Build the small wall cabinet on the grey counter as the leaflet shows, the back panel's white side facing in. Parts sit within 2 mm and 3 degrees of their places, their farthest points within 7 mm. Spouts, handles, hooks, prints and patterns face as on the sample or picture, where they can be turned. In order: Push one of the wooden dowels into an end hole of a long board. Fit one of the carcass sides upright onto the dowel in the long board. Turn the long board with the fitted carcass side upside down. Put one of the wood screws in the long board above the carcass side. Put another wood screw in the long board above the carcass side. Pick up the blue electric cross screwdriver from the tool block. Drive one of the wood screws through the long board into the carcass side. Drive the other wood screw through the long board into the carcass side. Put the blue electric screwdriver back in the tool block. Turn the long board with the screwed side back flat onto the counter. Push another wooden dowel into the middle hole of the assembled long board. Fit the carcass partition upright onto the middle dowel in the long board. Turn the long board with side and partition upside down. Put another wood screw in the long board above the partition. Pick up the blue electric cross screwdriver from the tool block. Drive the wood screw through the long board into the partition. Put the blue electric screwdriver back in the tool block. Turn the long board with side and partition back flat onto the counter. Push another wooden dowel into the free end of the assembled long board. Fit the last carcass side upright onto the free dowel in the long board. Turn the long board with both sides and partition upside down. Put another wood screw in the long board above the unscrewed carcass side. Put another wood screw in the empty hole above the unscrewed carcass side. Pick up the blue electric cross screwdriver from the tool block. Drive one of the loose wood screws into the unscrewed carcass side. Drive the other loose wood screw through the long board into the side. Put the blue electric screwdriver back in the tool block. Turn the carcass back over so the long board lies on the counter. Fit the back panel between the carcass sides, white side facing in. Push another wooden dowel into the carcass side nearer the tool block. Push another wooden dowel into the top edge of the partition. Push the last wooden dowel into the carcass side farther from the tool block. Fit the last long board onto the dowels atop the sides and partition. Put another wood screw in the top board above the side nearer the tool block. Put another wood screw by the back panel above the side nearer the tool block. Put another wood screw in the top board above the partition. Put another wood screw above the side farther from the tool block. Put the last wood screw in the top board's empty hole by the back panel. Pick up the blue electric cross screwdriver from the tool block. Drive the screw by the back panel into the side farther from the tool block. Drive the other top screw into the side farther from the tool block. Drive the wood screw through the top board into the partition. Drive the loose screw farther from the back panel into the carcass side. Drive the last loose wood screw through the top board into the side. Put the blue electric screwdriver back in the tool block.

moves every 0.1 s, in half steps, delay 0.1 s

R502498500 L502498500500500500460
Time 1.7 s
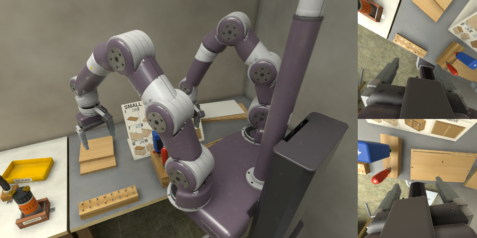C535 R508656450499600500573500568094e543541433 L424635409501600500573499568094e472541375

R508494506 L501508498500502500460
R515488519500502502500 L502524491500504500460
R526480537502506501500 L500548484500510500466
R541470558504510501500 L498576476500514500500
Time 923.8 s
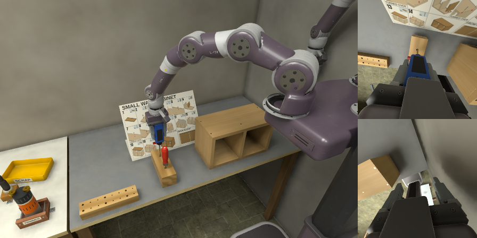C535 R656621509500600500599500517080e661508469 L474666452501600498592500538046e513555430

L502536500
L502536500
L502532500
L502522500
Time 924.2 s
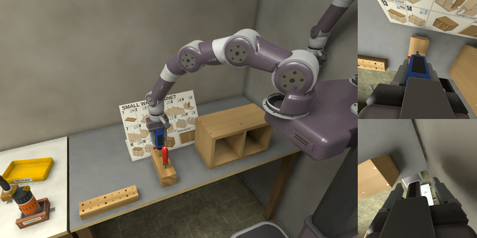C535 R656621509500600500599500517080e661508469 L474674452501600498592500538046e512563430

L502512500
L502504500
hold
hold
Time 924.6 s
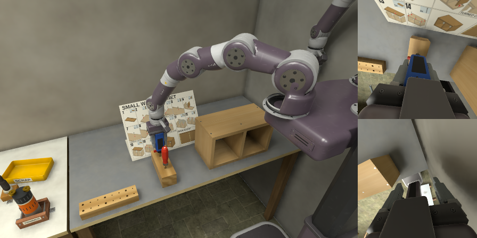C535 R656621509500600500599500517080e661508469 L474678452501600498592500538046e512567430

L502498501500500500520
hold
hold
L503498497
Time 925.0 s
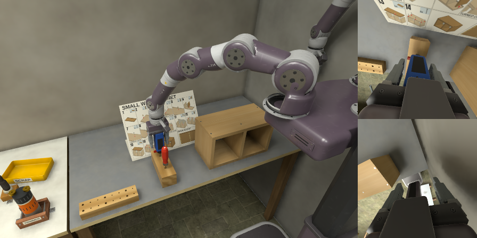C535 R656621509500600500599500517080e661508469 L474678452501600498592500538066e512568430

hold
hold
hold
L504486499
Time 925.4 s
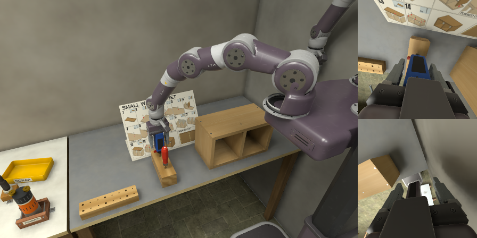C535 R656621509500600500599500517080e661508469 L474678452501600498592500538066e512568430

L504474499
L501456498
L503442497
L504430499
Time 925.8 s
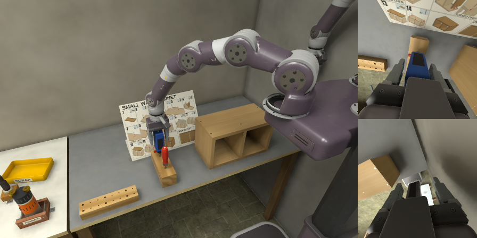C535 R656621509500600500599500517080e661508469 L474671452501600498592500538066e512562430

L510424499
L527422501500498500500
L549424506500496500500
L577426510500492500500
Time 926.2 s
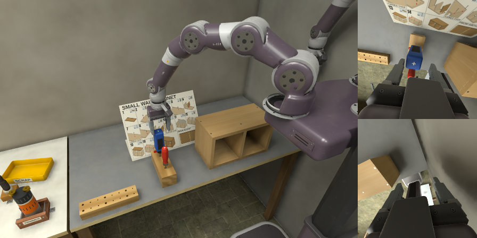C535 R656621509500600500599500517080e661508469 L478656453500600498592500539066e515547430

L598428510502490500500
L608428512502490500500
L613428515500490498500
L615428514500488498500
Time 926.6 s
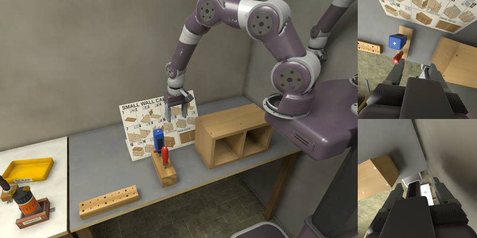C535 R656621509500600500599500517080e661508469 L498640455499600499589501546066e526527431

L613430513501488498500
L606436510501490498500
L593444510501492498500
L568458508500494498500
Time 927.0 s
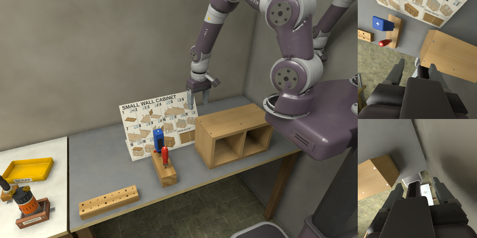C535 R656621509500600500599500517080e661508469 L521626458499600500585501553066e543510430

L544472503500496498500
L521488501
L506496500
hold
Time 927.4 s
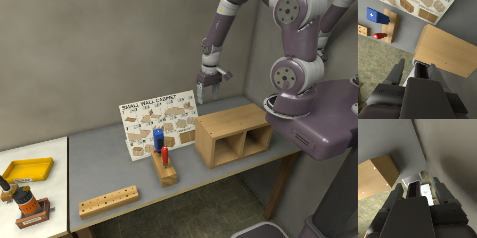C535 R656621509500600500599500517080e661508469 L529621459499600500584501555066e551505428

hold
hold
hold
hold
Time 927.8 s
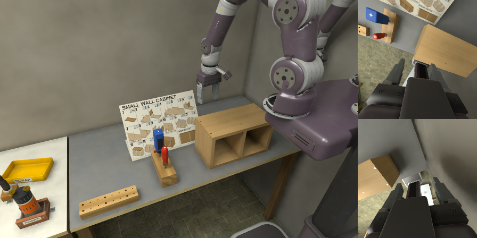C535 R656621509500600500599500517080e661508469 L529621459500600500584500555066e551505428

hold
L500500498
hold
hold
hold
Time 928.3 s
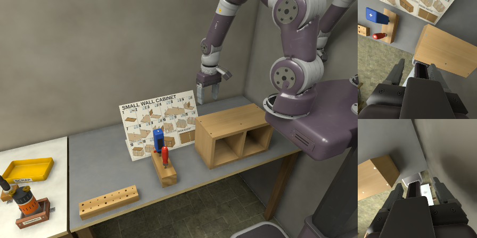C535 R656621509500600500599500517080e661508469 L529621459500600500584500555066e551505429

hold
hold
hold
hold
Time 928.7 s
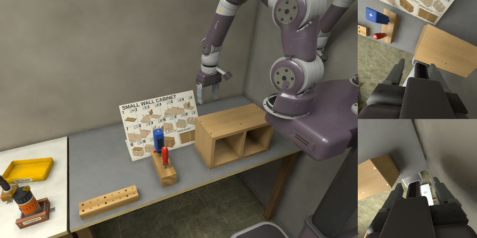C535 R656621509500600500599500517080e661508469 L529621459500600500584500555066e551505429

hold
hold
hold
hold
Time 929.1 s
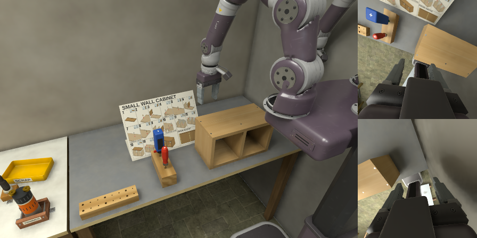C535 R656621509500600500599500517080e661508469 L529621459500600500584500555066e551505429

done
